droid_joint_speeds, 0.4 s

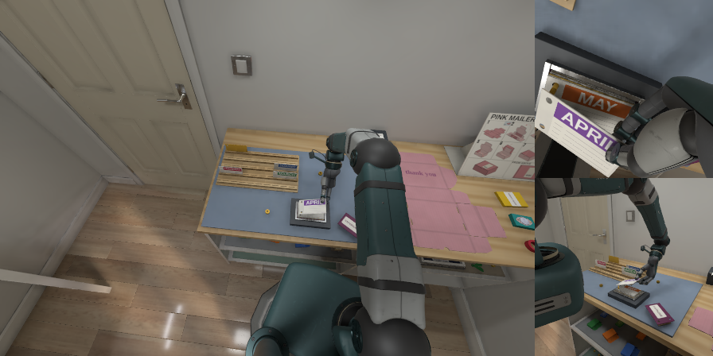R joints -20 71 67 86 22, 446 171 105, -97 -12 -20, 22 -24 -94, 0, tips 15 42 124, 21 54 125, 4 53 125. Torso joints 757. Base. Head 26 57. Camera 3 204 875, 48 24 -84, 44 -90 0

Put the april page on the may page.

[0.00, 0.03, -0.01, -0.04, -0.01, 1.00, 0.000, 0.000, 0.000, 0.000, 0.000, 0.000, 0.000, 0.000, 0.000, 0.000, 0.000, 0.000, 0.000, 0.00, 0.00]
